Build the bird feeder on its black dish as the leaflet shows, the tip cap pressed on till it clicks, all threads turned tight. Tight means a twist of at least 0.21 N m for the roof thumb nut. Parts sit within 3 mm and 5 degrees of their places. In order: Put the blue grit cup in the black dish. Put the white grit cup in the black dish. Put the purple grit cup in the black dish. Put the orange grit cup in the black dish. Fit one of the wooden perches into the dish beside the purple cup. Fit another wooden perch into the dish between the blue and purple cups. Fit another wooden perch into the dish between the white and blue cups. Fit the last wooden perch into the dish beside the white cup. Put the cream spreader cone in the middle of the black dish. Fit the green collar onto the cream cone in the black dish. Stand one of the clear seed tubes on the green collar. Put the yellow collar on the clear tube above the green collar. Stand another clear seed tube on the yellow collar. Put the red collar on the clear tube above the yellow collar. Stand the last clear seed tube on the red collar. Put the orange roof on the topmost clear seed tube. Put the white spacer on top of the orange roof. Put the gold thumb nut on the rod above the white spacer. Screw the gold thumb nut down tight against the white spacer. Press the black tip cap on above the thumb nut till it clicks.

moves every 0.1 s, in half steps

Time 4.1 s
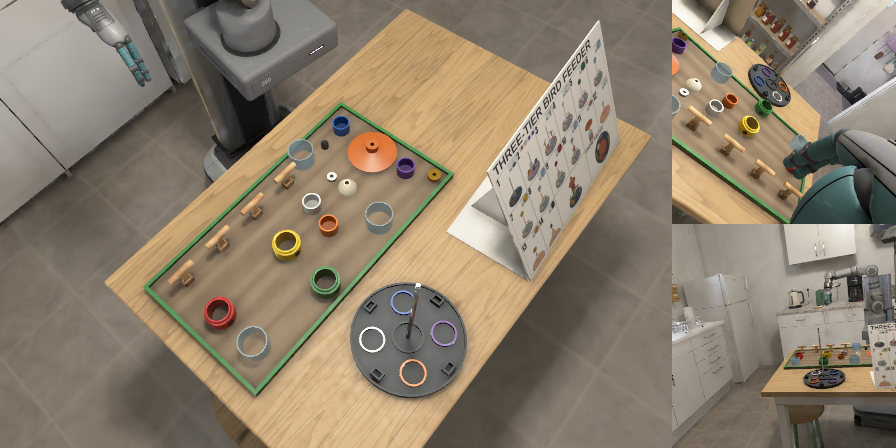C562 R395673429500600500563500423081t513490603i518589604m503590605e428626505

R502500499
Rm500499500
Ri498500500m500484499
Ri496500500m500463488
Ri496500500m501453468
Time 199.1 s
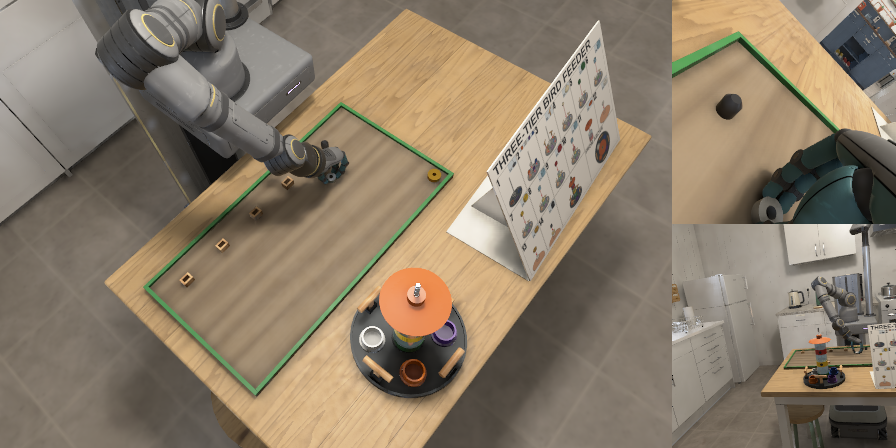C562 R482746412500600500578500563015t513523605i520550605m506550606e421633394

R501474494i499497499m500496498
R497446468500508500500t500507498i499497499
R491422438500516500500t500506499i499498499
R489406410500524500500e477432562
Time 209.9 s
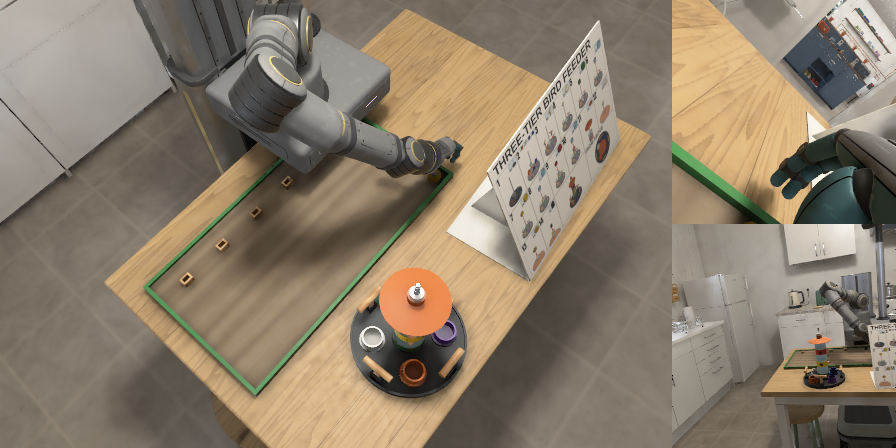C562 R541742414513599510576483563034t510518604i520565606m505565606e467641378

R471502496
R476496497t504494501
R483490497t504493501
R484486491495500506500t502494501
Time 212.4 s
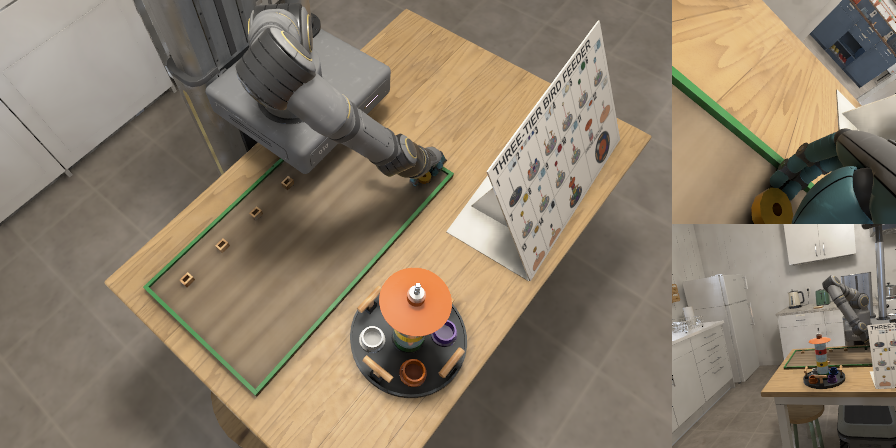C562 R533746410500600500577500563034t513516605i520562606m505562606e471634382

Rt500505500i500494500m500494500
Rt500505500i500494500m500494500
Rt499505500i500494500m500494500
Rt499500500i500494500
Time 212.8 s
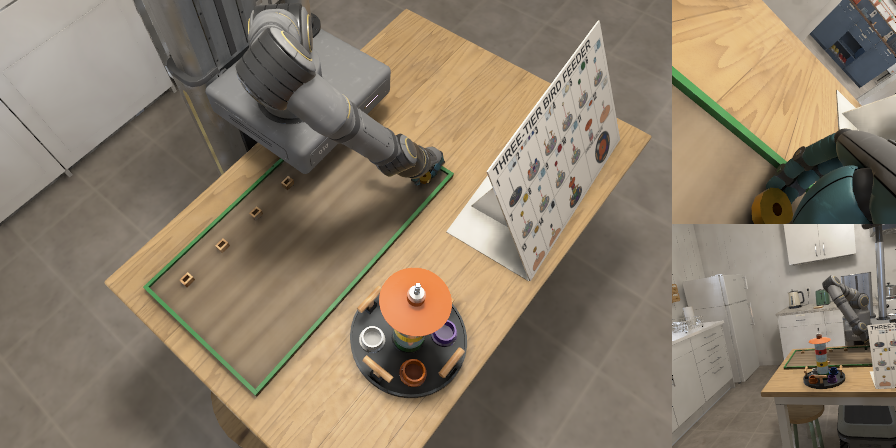C562 R533746410500600500577500563024t513519605i520556606m505556606e471634382

Rt500503499i500498499m500497498
Rt501509498i500498499m500496498
Rt501513497i499497499m500496498
hold
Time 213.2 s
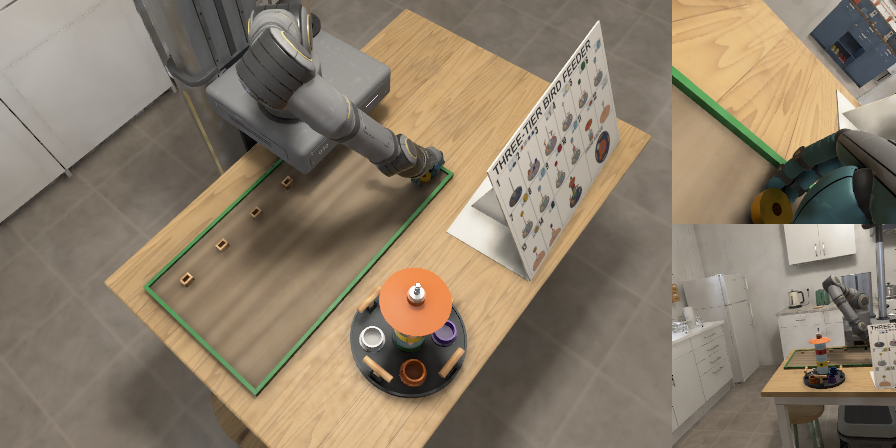C562 R533746410500600500577500563023t513520604i520556606m505556606e471634382

R500492500i499495498m500495498
R500480500
R498460482500504500500
R493438451500510500500
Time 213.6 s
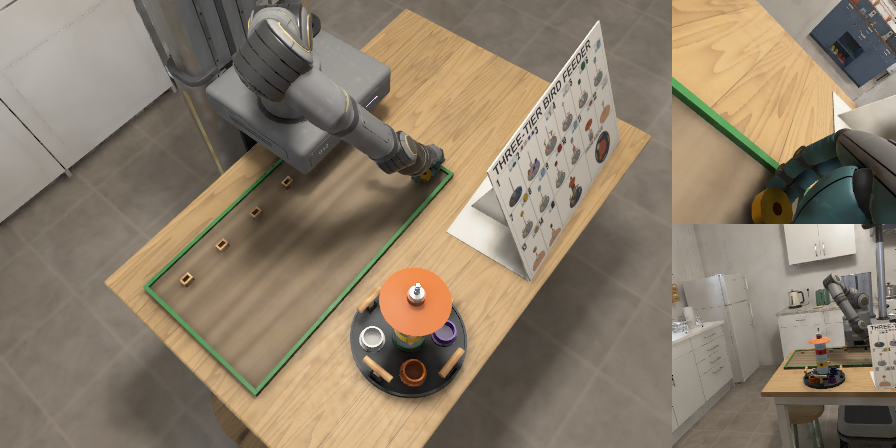C562 R533742409500600500578500563023t513520604i520556605m505555605e470632384

R488420419500518500500
R484414399500526500500e463432559
R483412390502530499500
R482412386502534499500
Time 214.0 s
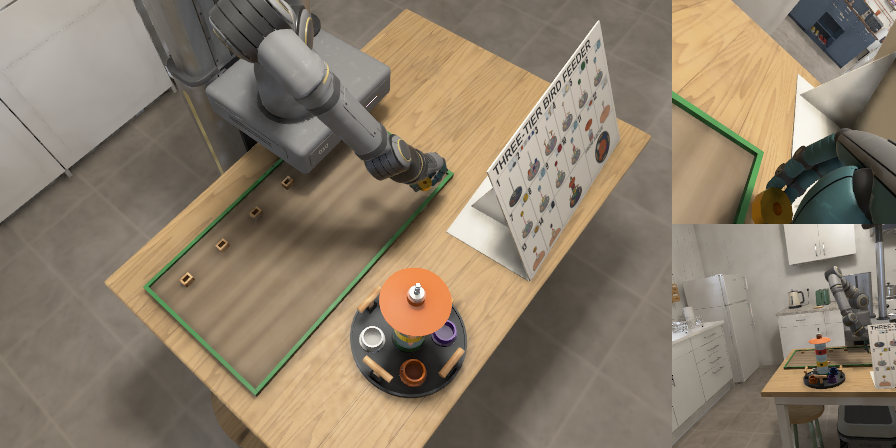C562 R530729393500600500586500551023t513520604i520556605m505555605e464621392

R481412384500534500500
R479412385500534500500
R481412387500534500500
R481410387500534500500
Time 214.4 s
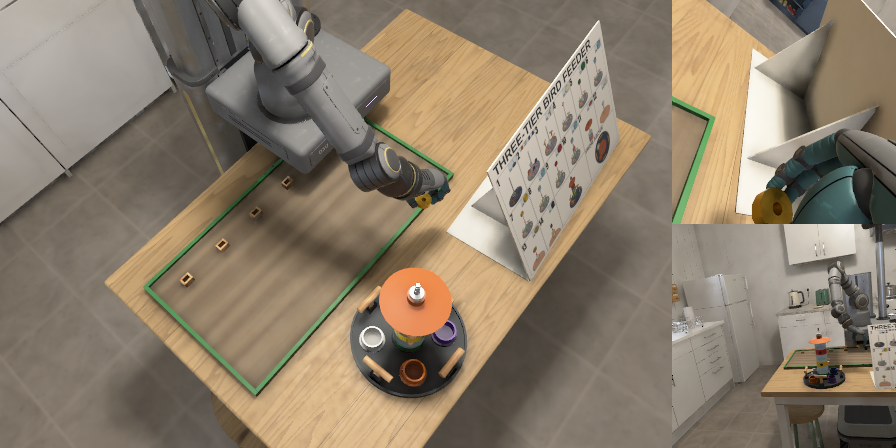C562 R527715375500600500594500534023t513520604i520556605m505555605e461615400

R481410387500534500500
R482410389500534500500
R480408390500534500500
R481406392500536500500
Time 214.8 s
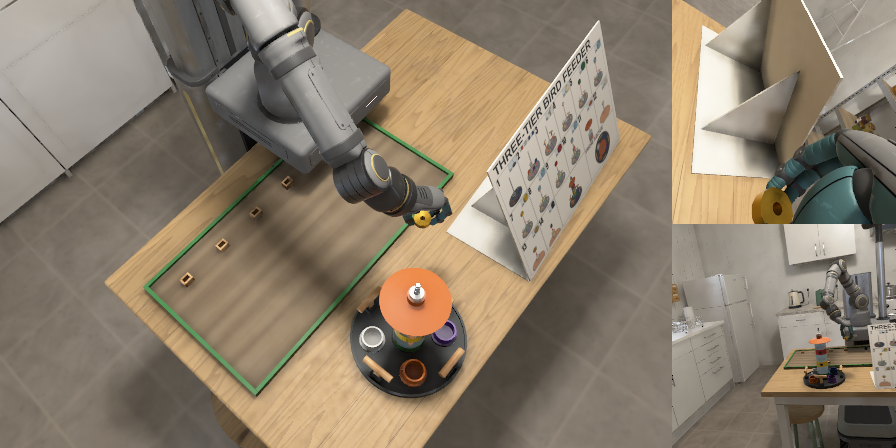C562 R524700357500600500599500516023t513520604i520556605m505555605e461612405

R481406392500534500500
R481406392500530500500
R481406392500522500500
R481406392
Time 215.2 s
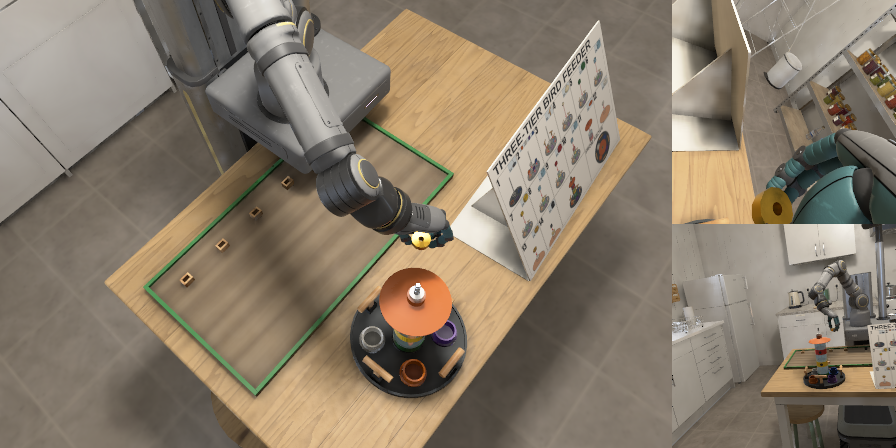C562 R521685340500600500600500500023t513520604i520556605m505555605e462613403

R483408390
R485414386
R488432404
R490460436
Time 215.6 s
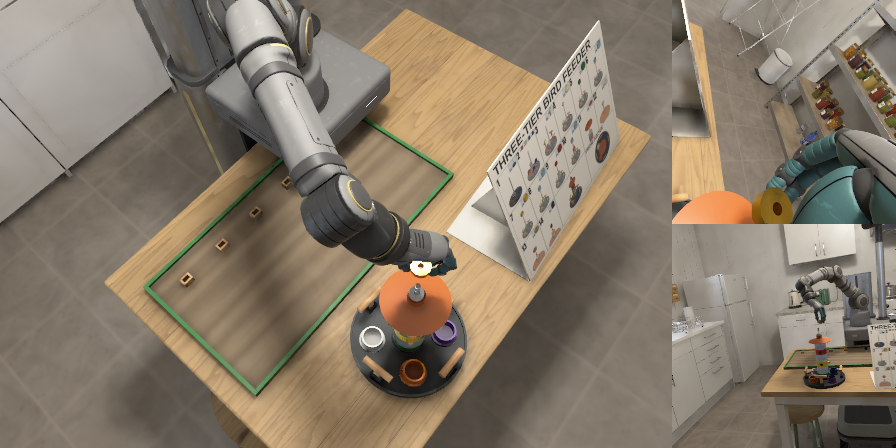C562 R519672323500600501600500499023t513520604i520556605m505555605e464620394

hold
hold
R501496497
hold
hold
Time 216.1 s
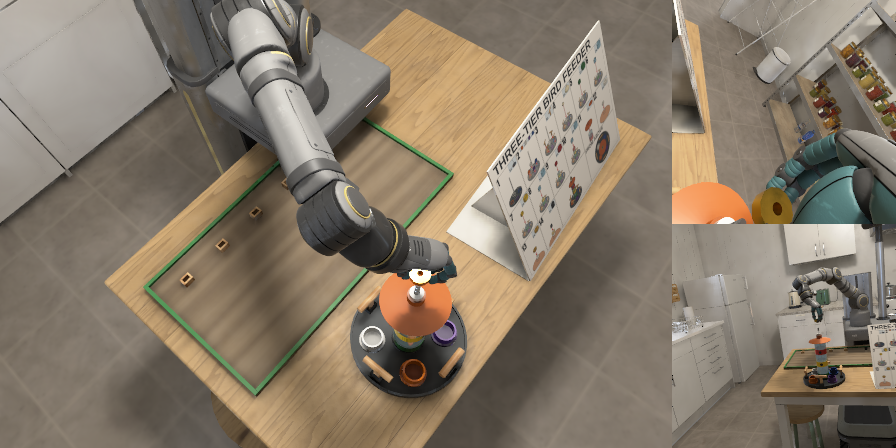C562 R519671321500600500600500499023t513520604i520556605m505555605e464622391

R500514500
R500528500
R500536500
R500532500
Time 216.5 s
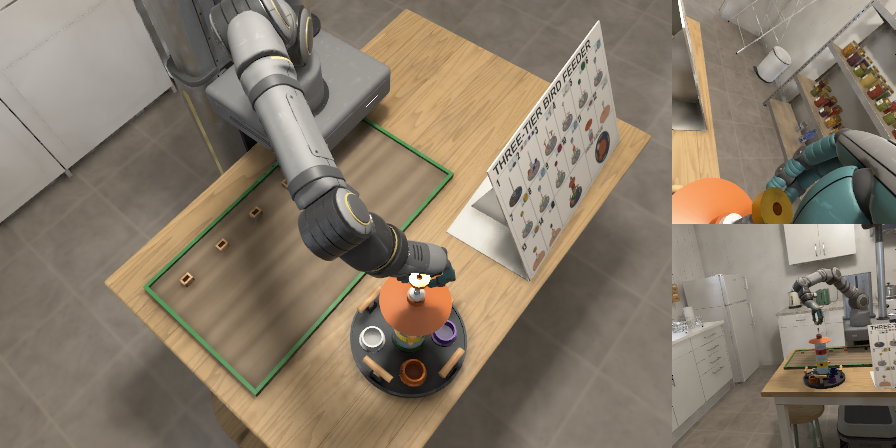C562 R519675321500600500600500499023t513520604i520556605m505555605e464623391

R500528500
R500524500
R502528499
R502532499
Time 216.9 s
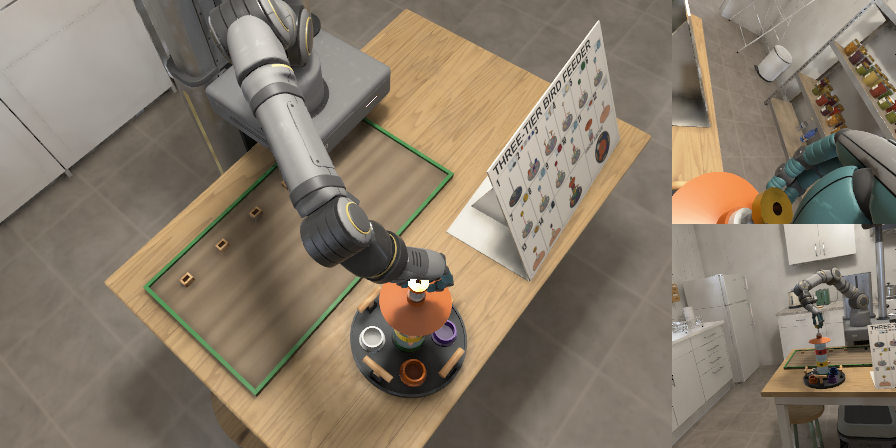C562 R519679321500600500600500499023t513520604i520556605m505555605e464623390

R500532500
R500528500
hold
Rt502511498i499495499
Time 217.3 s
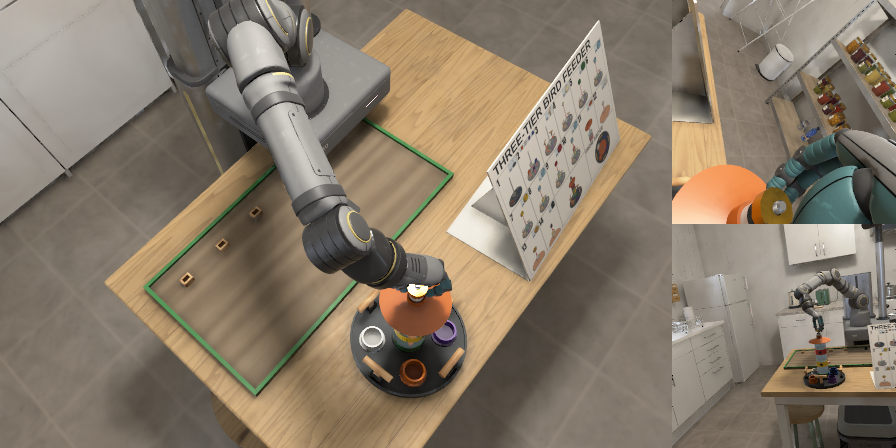C562 R519683321500600500600500499023t513520604i520556605m505555605e463624390

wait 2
R500500500
hold
R500500500500518500500i500494499m500494498
R500500500500550500500t501512497
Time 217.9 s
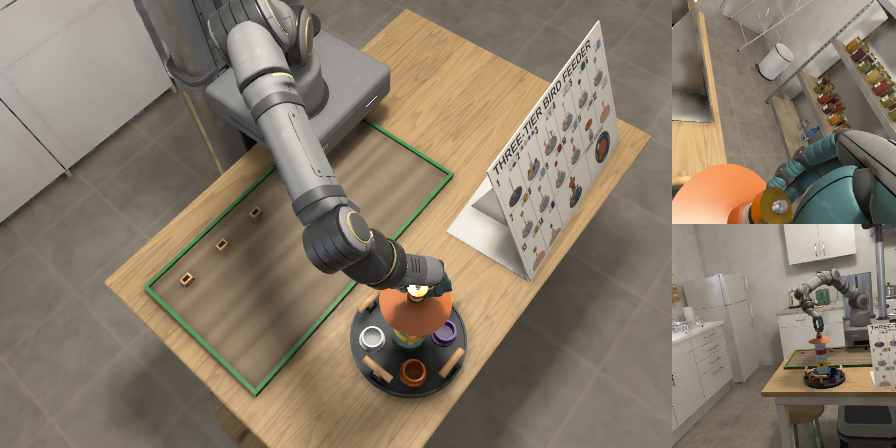C562 R519684321500600500600500497023t514520605i520556605m505555605e463624390

R500500500500582500500
R500500500500602500500
R500500500500606500500
R500500500500602500500
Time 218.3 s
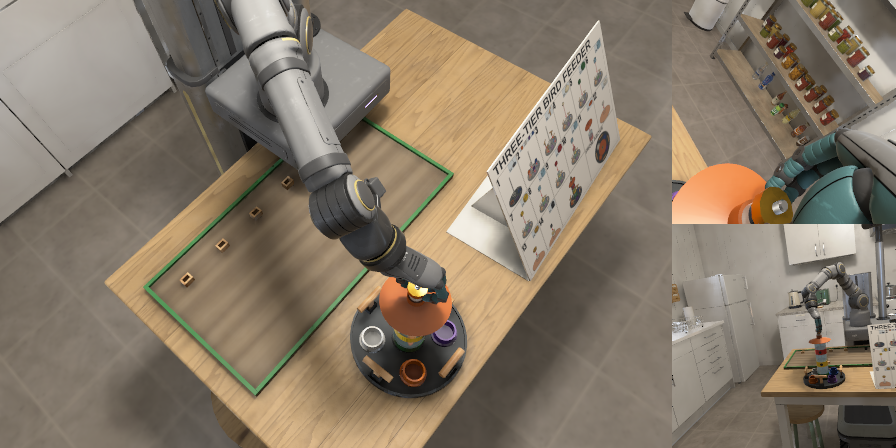C562 R519684321500600501587500451022t513521604i521556605m506555605e465615400

R500500500499594498500
R500500500499588498500
R500500500500584500500
R501500502500582500500
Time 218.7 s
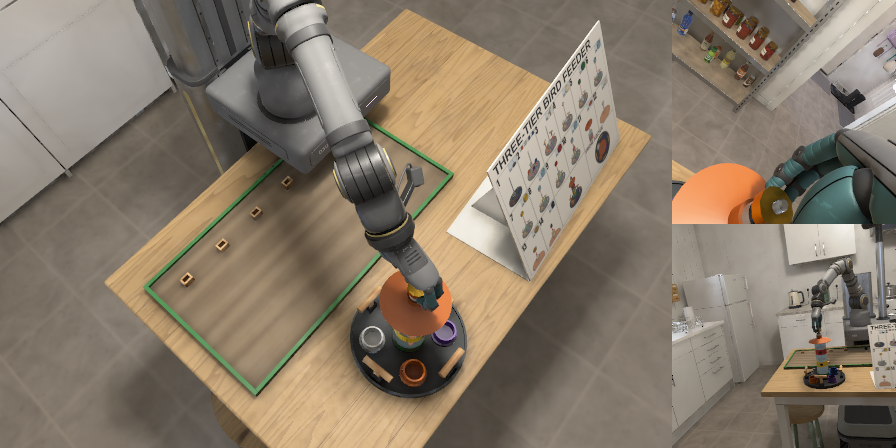C562 R519684321501600501553500415022t513521604i521556605m506556605e472610409

R503500501498584501500
R502500499498584501500
R502500499498588501500
R502498499498594501500
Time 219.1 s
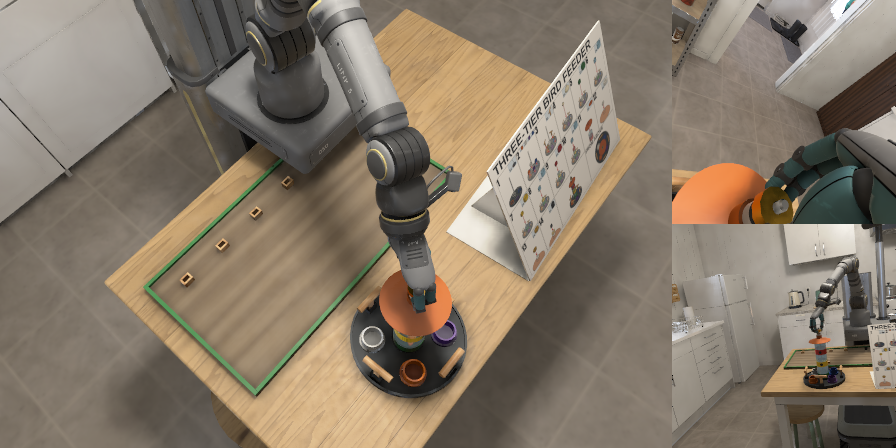C562 R519684321501600501510501400022t513521604i521556606m506556605e481610413

R502498499499602503500
R502500499499612503500
R502500499498616504500t503512497i498494498
R502498499498614504500
